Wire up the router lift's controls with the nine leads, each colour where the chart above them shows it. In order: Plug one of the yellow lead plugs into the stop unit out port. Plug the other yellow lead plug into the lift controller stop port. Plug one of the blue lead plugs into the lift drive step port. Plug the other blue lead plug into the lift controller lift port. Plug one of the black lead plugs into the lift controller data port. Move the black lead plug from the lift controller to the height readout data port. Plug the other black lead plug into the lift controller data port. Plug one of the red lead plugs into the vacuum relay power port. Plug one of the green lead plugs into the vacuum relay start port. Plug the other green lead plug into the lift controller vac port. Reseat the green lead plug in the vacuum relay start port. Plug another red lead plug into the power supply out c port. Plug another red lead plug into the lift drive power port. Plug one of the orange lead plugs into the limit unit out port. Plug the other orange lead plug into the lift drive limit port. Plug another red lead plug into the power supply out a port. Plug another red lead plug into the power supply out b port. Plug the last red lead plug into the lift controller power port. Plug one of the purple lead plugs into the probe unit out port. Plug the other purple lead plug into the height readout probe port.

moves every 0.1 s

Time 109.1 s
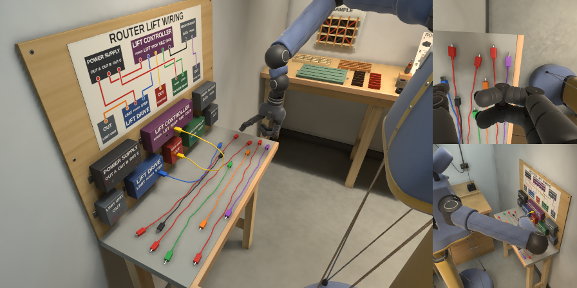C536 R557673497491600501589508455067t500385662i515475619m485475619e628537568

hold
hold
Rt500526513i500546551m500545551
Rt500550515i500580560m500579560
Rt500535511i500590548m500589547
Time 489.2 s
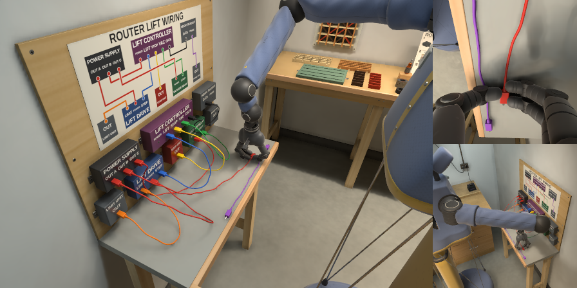C536 R542694489510598518413500549006t500483658i515509658m485515660e581549549

hold
Rt500525483i500481489m500479488
R500498498t500522485i500483491m500481490
Rt500519488i500485493m500483492
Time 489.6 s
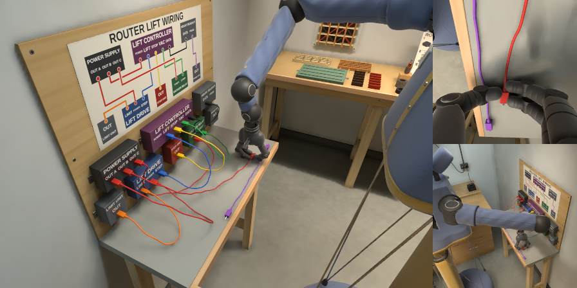C536 R542693489510598518413500549006t500484659i515509659m485515660e581549549

Ri500485492m500483491
Rt500520487
hold
hold
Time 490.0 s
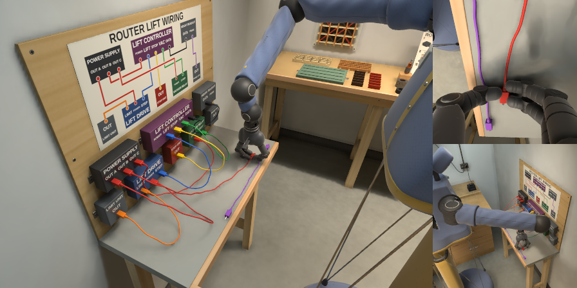C536 R542693489510598518413500549006t500483659i515509659m485514660e581549549

R501494499
R501488498e501491502
R500478494500497500500e499486501
R499470488500494500500e496483499
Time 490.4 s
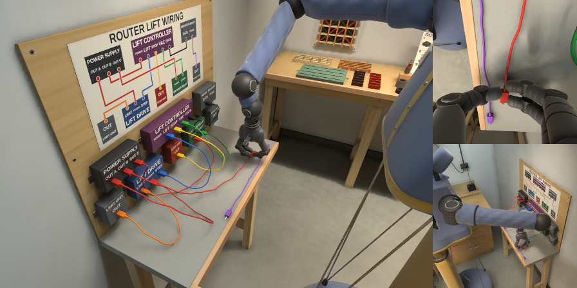C536 R542687487510598518411500546006t500484659i515510660m485515661e581545549

R499463481500491500500e493480497
R498460476500488500500t500522485i500482489m500480489e488477493
R497461472501486499500t500524483i500480487m500478487e482477490
R495463467501484499500t500526480i500478485m500476485e476477485
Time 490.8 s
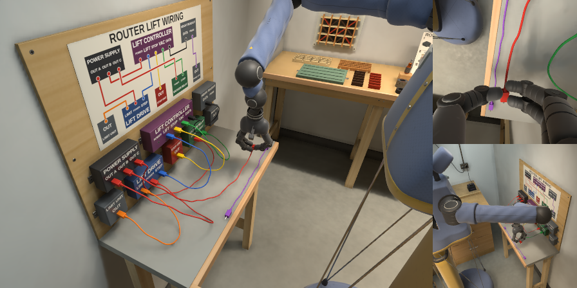C536 R541671477506598520404500529005t500485659i515510661m485515662e576535546

R492466462500483499500t500526480i500477484m500475484e466463474
R489469458500482500500e463462469
R488470455500481500500e465469467
R490471454500481499500t500525482i500478485m500476485e465464462
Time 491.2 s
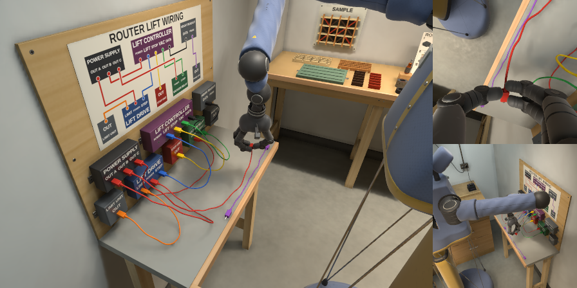C536 R536658460500598521400500502005t500485659i515510661m485515662e560521533

R488470456500481499500t500522484i500481487m500478487e468462461
R487472458500481499500t500521486i500482488m500479488e475472467
R484476461500481500500e481482474
R481480465500482500500t500520487i500483489m500480489e484486477
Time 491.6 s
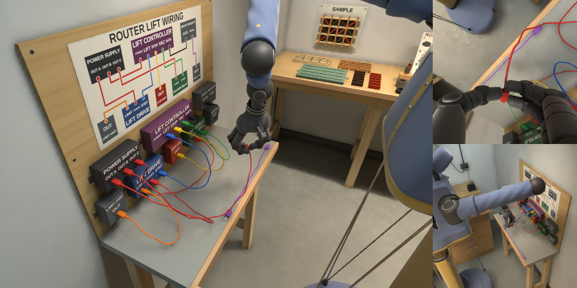C536 R530648443495598520403500474005t500485659i515510661m485515662e548508517

R477483467500481500500e486488479
R476484469500481500500t500521486i500482488m500479488e488490480
R477485469500481500500e489490481
R477484468500481500500t500523483i500480486m500477486e490490481
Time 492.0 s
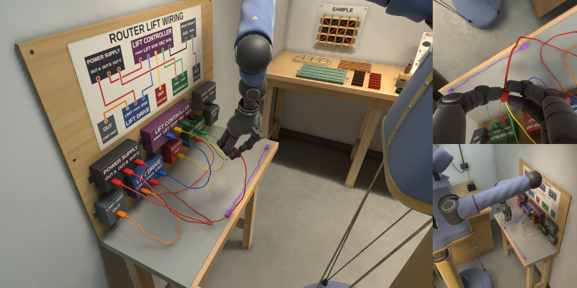C536 R520642430490598518414501449005t500485659i515510662m485515662e541503507

R475484470500481500500t500525481i500478484m500475484e492490483
R473485473500481500500t500527480i500477484m500474483e494492487
R468489484501482500500e496494491
R461493496502483500500e499496497
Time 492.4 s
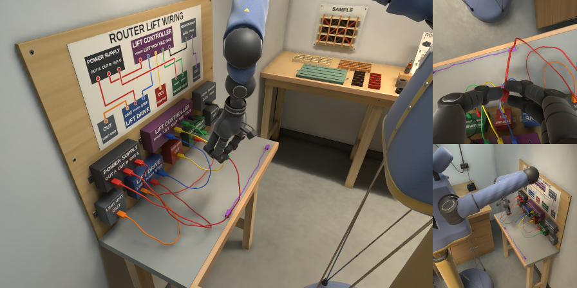C536 R507636422486598516431502428005t500485659i515510662m485515662e538498499

R454497507502484499500e501498501
R450499513503484499500e501499502
R449500517503485499500e500501501
R451501516503486500500e500510505
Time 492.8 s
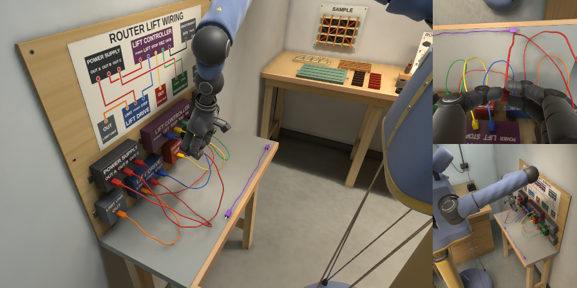C536 R486637428485597516449506414005t500485659i515510662m485515662e537497498

R454503517502490500500e499517506
R459507518501495501500e498516503
R463508518501498501500e497512500
R469507515e497510499
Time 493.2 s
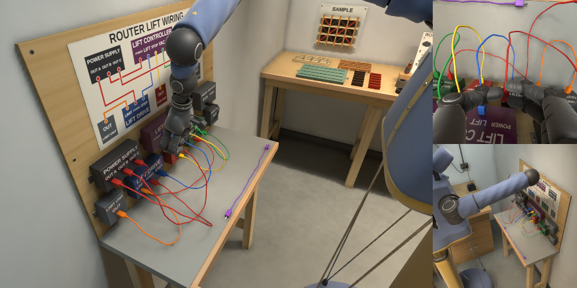C536 R468640436484597516456508411005t500485659i515510662m485515662e536502499

R478504510
R488502505
R495499502t500525481m500475484
Rt500523484i500480487m500477487
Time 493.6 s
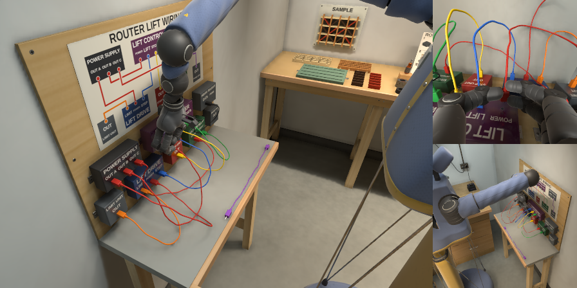C536 R463641438483597517456508411005t500485659i515510662m485515662e536504499

R501499499t500520486i500482488m500480488
hold
hold
hold
R499499500502499504500
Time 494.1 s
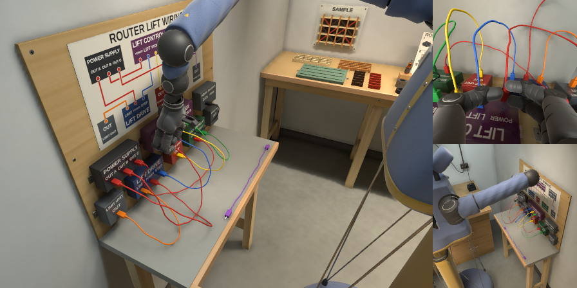C536 R463641438483597517456507411005t500485659i515510662m485515662e536504499

R497499502503498508500
R496499502504498508500
R495498502503499507500
R494499501
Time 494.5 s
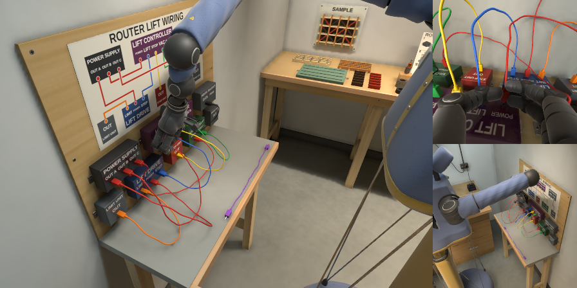C536 R461641440473594520457507410005t500485659i515510662m485515662e536503499

R494499503
R494499503
R493499503t500523484i500480486m500478486
R492499503t500525482i500478485m500476485
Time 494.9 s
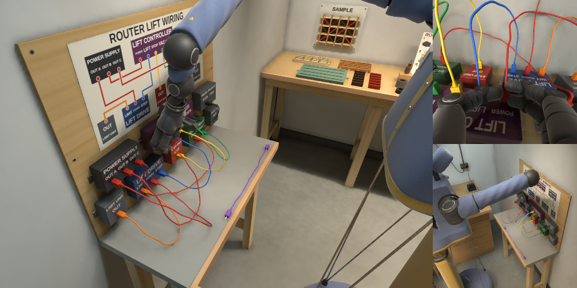C536 R459641441472594520457507410005t500485659i515510662m485515662e536504499

R490499504t500527480i500476483m500474483e499500498
R488499505501500501500
R489500505
hold
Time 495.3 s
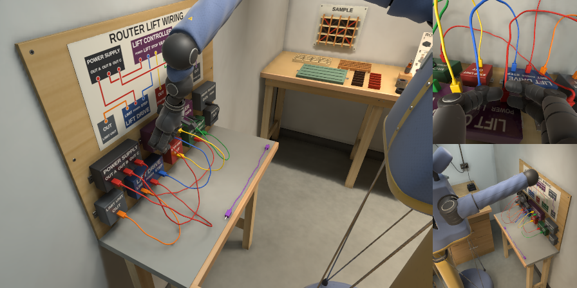C536 R458641441472594521457507410005t500485659i515510662m485515662e536504498

hold
R492500503
R495500502
R497500501
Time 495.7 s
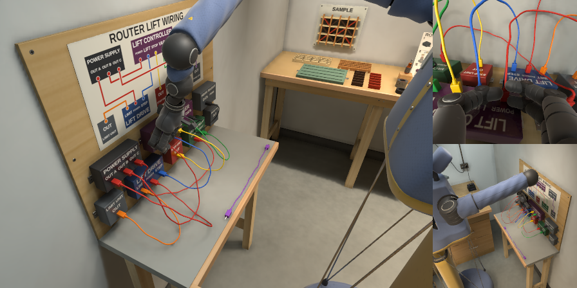C536 R458641441472594521457507410005t500485659i515510662m485515662e536504498

R499500500
R499500499
hold
hold
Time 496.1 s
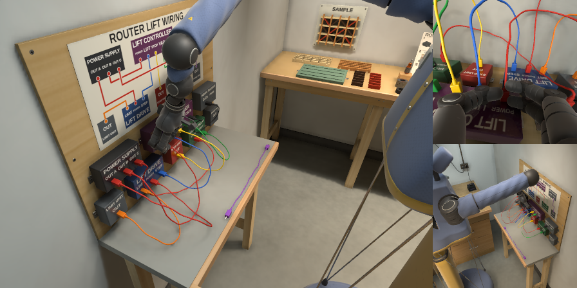C536 R458641441471593521457507410005t500485660i515509662m485515662e536503499

R500499499
R501499499
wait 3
Rt500524482i500480485m500477485
Rt500512491i500492492m500488491
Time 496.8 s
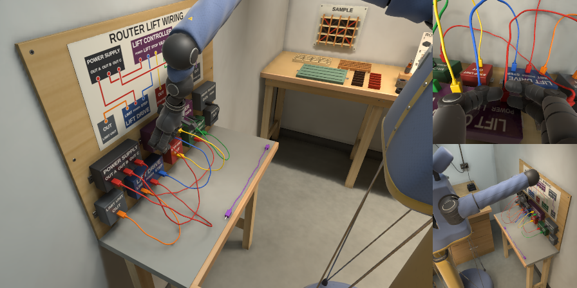C536 R458641441471593521457507410005t500485660i515510662m485515662e536503499

Rt500497497i500507497m500502496
Rt500491500i500513499m500507498
Rt500489500i500514499m500508498
Ri500510500m500507500
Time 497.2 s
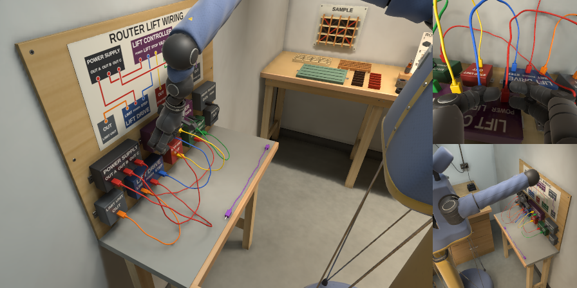C536 R458641441471593521457507410019t500478658i515520660m485520660e536503499

Rt500497500i500503500m500503500
Rm500500501
Rt500501501
Rt500501500
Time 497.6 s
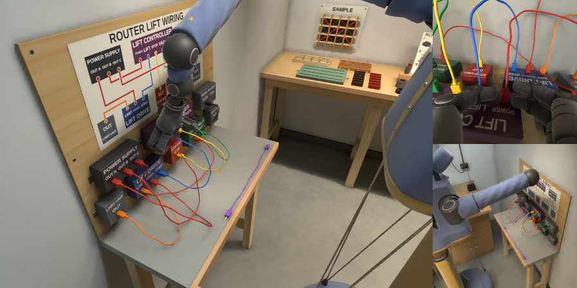C536 R458641441471593521457507410025t500475659i515523660m485523660e536503499

Rt500501500
Rt500501500
R500498498
R501495497
R504489496499501499500
R509483495498501499500
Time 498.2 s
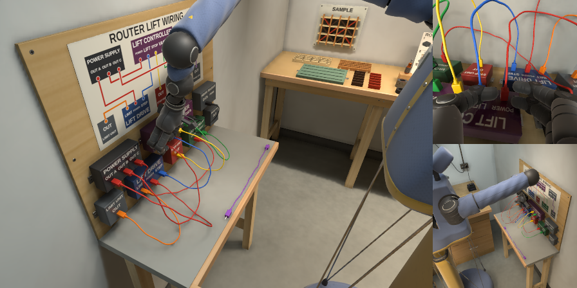C536 R459639441472594521457507410024t500476659i515523660m485523660e536502499

R516478494496503497500
R525475493493507495500e512488515
R532477497492511494500e516491522
R537483504492513495500e518495525
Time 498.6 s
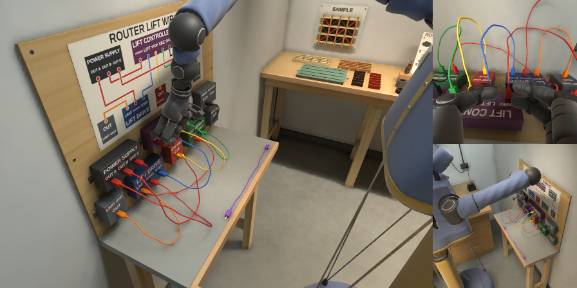C536 R468630439478596515449502414024t500476659i515523660m485523660e542497505

R540491513494516496500
R542497520497518498500
R543502524499519499500
R543503525500519499500e519502524
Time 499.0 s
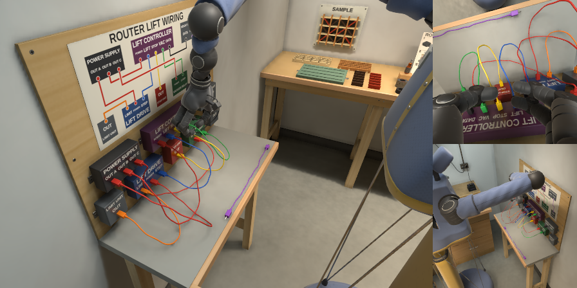C536 R486628447484598514429499429024t500476659i515523660m485523660e550497517

R542502526500519499500
R542501525500519499500
R542502525501519499500e520492519
R542502526501519499500e519482513
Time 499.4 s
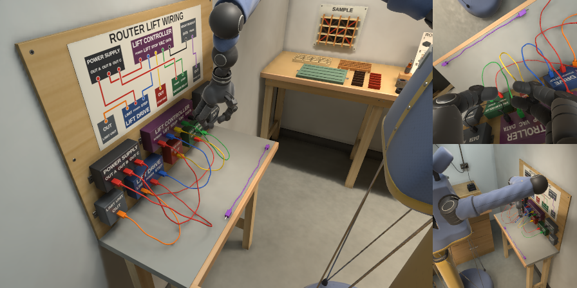C536 R503630458489598518413499451024t500476659i515523660m485523660e559496527

R541503526500519499500e522488517
R541506526500518499500e524502523
R540512527500518499500e524512525
R537519527500518499500e522517524
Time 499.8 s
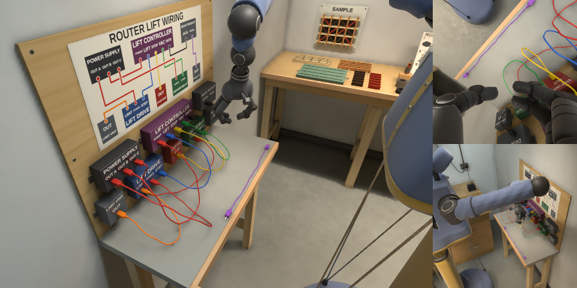C536 R521633470494598520403499476024t500476659i515523660m485523660e569494535

R535525527500517499500e522521524
R535527527501517500500e523524525
R536528527501517500500e525524525
R535528528500517500500e529526525
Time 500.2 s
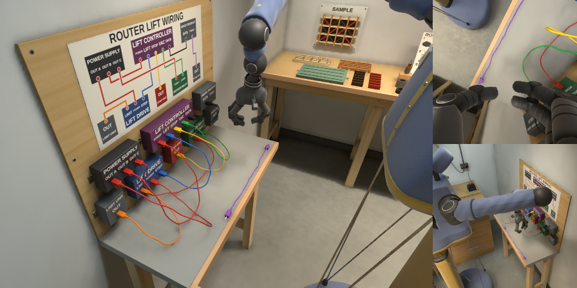C536 R536644482500598521400499502024t500476659i515523660m485523660e578503545

R535528528500517500500e534531528
R535528528500517500500e535532526
R533529526500516500500
R530533524501514500500
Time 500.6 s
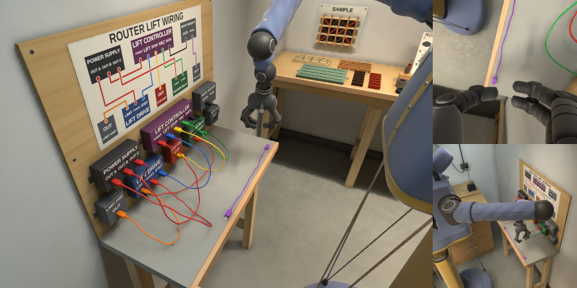C536 R550657495505598519403500526024t500476659i515523660m485523660e592514555

R524537520501511500500
R519543517500507500500e515531509
R514545513500504500500
R511544511500503500500
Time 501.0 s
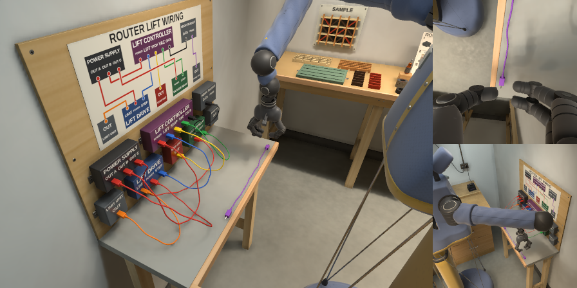C536 R558675502508598519407500537024t500476659i515523660m485523660e598526559

R509536508500502500500
R505523504
R502510500e508514503
hold
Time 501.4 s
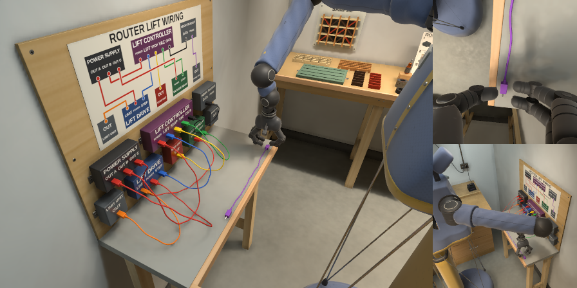C536 R561686505509598519408501539024t500476659i515523660m485523660e600535560

hold
R500498499
hold
hold
R501504500e506508502
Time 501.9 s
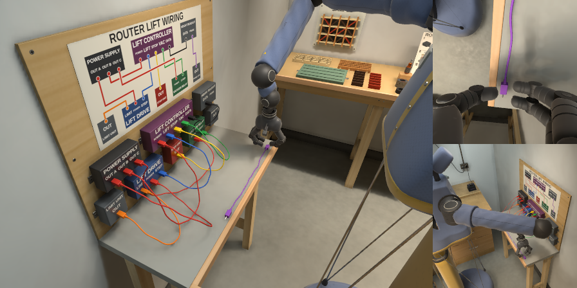C536 R561687505508598519408500539024t500476659i515523660m485523660e601536560

R501510500501499500500e507516503
R501513500e508520503
R501512500500499501500e510518502
R500509499e511515503
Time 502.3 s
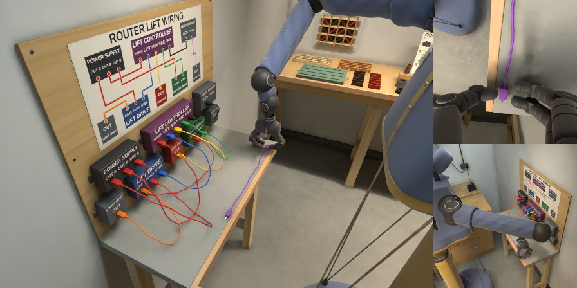C536 R561692506508598519407500538024t500476659i515523660m485523660e603543561

R501507498e509514502
Re507511501
hold
R501500499i500500502
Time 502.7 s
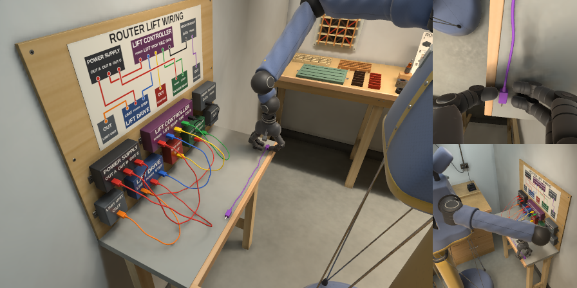C536 R561693506507598519407499538023t500476659i515522659m485523660e605546561

hold
hold
Ri500501503
Rt500504500i500498502m500496500
Rt500505500i500496502m500495500
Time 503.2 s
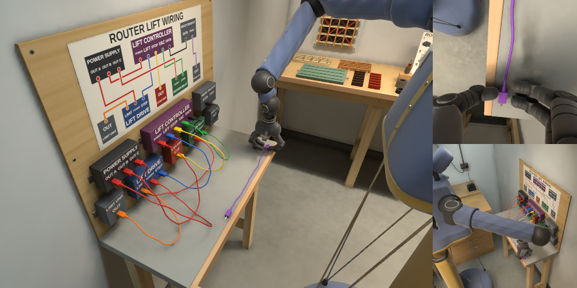C536 R561693506507598519407499538020t500478659i515521659m485521660e606546561

Ri500496501m500495500
Rt500504500i500496501m500495500
Rt500503500i500496501m500495500
Rt500503500i500496501m500495500
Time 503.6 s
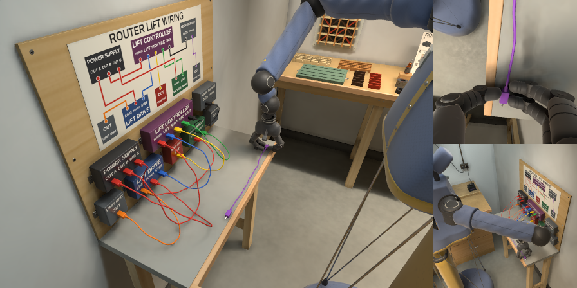C536 R561693506507598519407499538011t500482659i515516659m485516661e606546561

Rt500498499i500496501m500500499
Ri500496501m500501499
Rt500498500i500496501
Rt500499500i500496501
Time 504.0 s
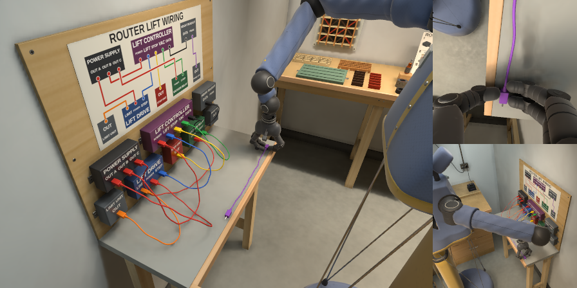C536 R561694506507598519407499538011t500480659i515511659m485517660e606546561

hold
Rt500501500i500501501
Rt500511494i500495497m500492496
Rt500521488i500487493m500484492
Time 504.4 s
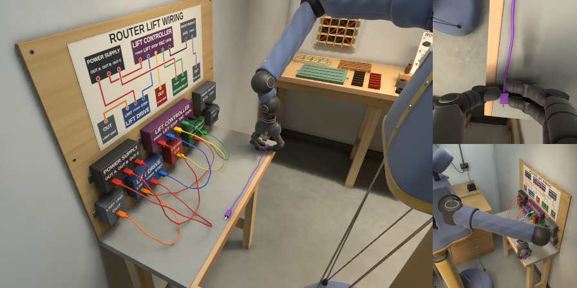C536 R561694506507598519407499538008t500483657i515510658m485516659e606546561

Rt500526483i500481489m500479488
hold
Ri500481489m500479488
Rt500525483
R500498499i500480489
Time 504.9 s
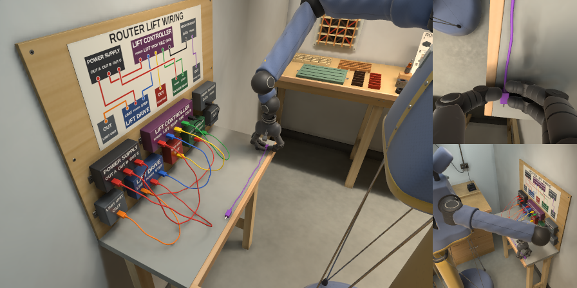C536 R561694506507598519407499538006t500484658i515510658m485515659e606546561

Rm500478488
hold
R501498498t500523484i500481490m500479489
Rt500526482i500479488m500477487
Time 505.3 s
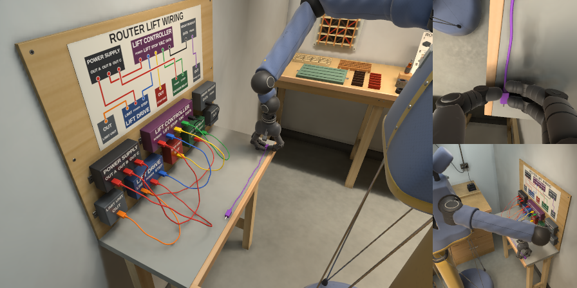C536 R561693506507598519407499538006t500484659i515510659m485515660e606546561

Rt500525482i500480488m500478487
Rt500522485i500483490m500481489
Rt500520488i500485492m500483491
hold
Rt500520487
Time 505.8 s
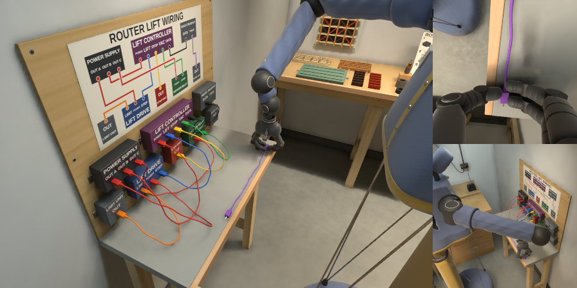C536 R561693505507598519407499538006t500484659i515510660m485515660e606546561

R500498499t500523484i500482489m500480489
R501495500t500525481i500480487m500478487
R501490501
R504485509t500524483i500481488m500480488
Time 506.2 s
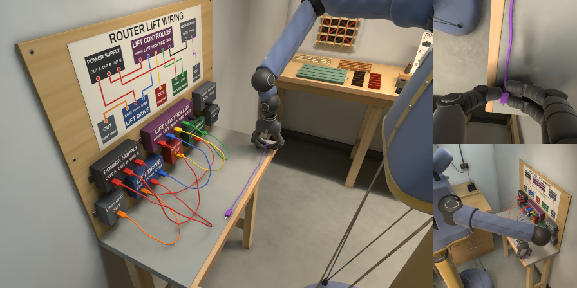C536 R561691506507598519407499538006t500484660i515510660m485515660e607545562

R508482519t500521486i500484490m500482490
R513483530500501500500i500484491e535485512
R515486538e541484513
R515489542
